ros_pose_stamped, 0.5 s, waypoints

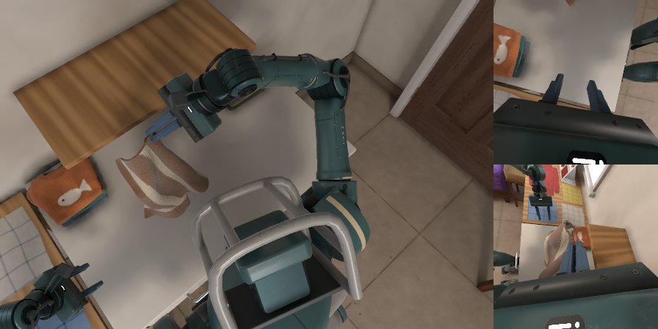R 377 -14 1299, 37 70 -60, 84 1 54, 4. L 358 287 962, 18 -52 -83, -98 -2 -20, 46. Base. Camera 2 91 1891, 32 -29 -90, -66 -75 1
right_pose: {position: {x: 0.3770, y: -0.0142, z: 1.2988}, orientation: {x: -0.549, y: -0.708, z: -0.438, w: 0.077}}
right_gripper: {position: 0.0039}
left_pose: {position: {x: 0.3577, y: 0.2867, z: 0.9621}, orientation: {x: 0.664, y: -0.689, z: 0.263, w: 0.121}}
left_gripper: {position: 0.0459}
base: {forward: 0.0000, left: 0.0000, turn_left: 0.000}

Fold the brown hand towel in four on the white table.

right_pose: {position: {x: 0.3770, y: -0.0147, z: 1.2988}, orientation: {x: -0.550, y: -0.707, z: -0.438, w: 0.078}}
right_gripper: {position: 0.0000}
left_pose: {position: {x: 0.3575, y: 0.2862, z: 0.9621}, orientation: {x: 0.664, y: -0.689, z: 0.263, w: 0.121}}
base: {forward: 0.0000, left: -0.0766, turn_left: 0.000}
